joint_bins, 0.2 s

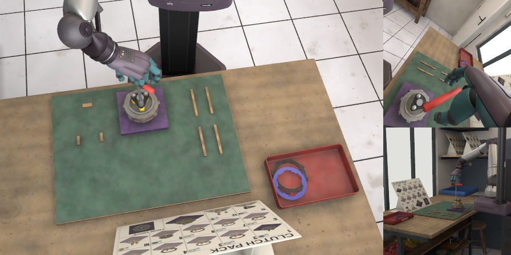R joints 55 38 43 83 11 78 -110, 496 -111 1063, 0 0 -100, -1 100 0, 68, tips 15 5 125, 24 88 125, 6 88 125, -10 40 66, -21 39 59. Torso joints 706. Base. Camera 1056 -9 1949, -42 4 -90, 0 100 4

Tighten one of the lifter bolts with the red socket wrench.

134 120 125 143 140 104 144 182 128 128 128 128 128 128 128 128 128 128 128 128 128 128 128 128 128 128 128
